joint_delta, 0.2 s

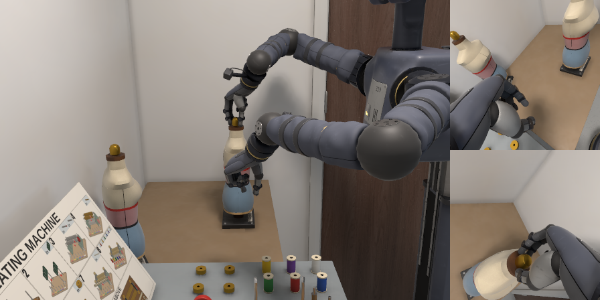R joints 114 45 -108 120 74 -102 123, 492 -236 355, 0 0 -100, 60 -80 0, 24, tips 12 26 124, 24 65 125, 6 65 125, -10 41 57, -22 41 52. L joints 84 59 -93 122 75 -46 36, 460 121 262, -15 -21 -97, -82 57 0, 10, tips 14 -29 124, 15 -65 126, 6 -44 74, -10 -40 66, -21 -39 60. Torso joints 716. Base. Camera 488 1152 680, 3 -96 -29, -100 -2 -3

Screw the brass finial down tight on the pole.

R514566494550444601323505t501498500i500503500m500502500r500500499l500500500 L500500500501498500502499t500500500i500500500m500500500r500500500l499500499 B500500500
